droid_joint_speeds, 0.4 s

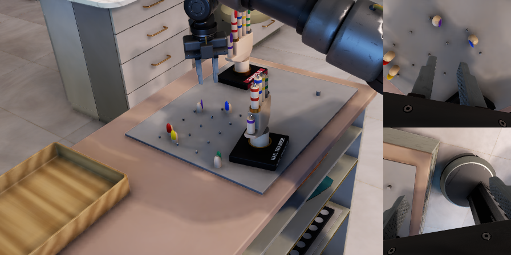R joints 132 34 -110 131 -70 29 -131, 400 -220 260, 0 0 -100, -68 -73 0, 110. L joints 112 27 -127 80 -66 24 -64, 607 301 134, -1 0 -100, -44 -90 1, 29. Torso joints 742. Camera -331 851 708, 74 -38 -56, -51 -86 -8

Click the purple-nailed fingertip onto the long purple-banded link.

[0.00, 0.00, 0.00, 0.00, 0.00, 0.00, 0.01, 0.00, -0.33, -0.20, -0.07, -0.63, 0.09, 0.09, 0.03, 0.73, 0.000]
